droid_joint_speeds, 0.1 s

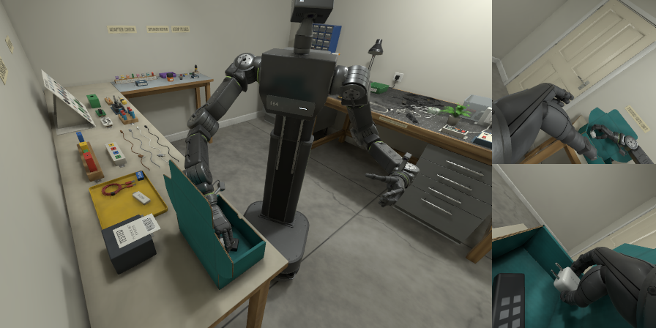R joints 54 18 -56 59 75 -42 -45, 662 -37 87, 26 12 -96, 45 86 24, 32, tips 13 16 104, 19 61 105, 5 61 105, -8 35 47, -18 35 43. L joints -36 19 38 114 128 -52 5, 345 344 193, 42 -90 11, -91 -42 4, 81, tips 13 10 103, 18 -89 104, 3 -89 105, -11 -90 102, -24 -88 86. Torso joints 764. Base. Camera 1003 146 627, -78 -28 -57, -37 93 4

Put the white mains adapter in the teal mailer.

[-0.12, -0.21, 0.09, -0.45, 0.16, 0.17, -0.46, 0.79, 0.000, 0.000, 0.000, 0.000, 0.000, 0.000, 0.000, 0.000, 0.000, 0.000, 0.000, 0.000, 0.000, 0.000, 0.000, 0.00, 0.00, 0.00, 0.00, 0.00, 0.00, 0.00, 0.00, 0.000, 0.000, 0.000, 0.000, 0.000, 0.000, 0.000, 0.000, 0.000, 0.000, 0.000, 0.000, 0.000, 0.000, 0.000, 0.000, 0.000, 0.000, 0.00]
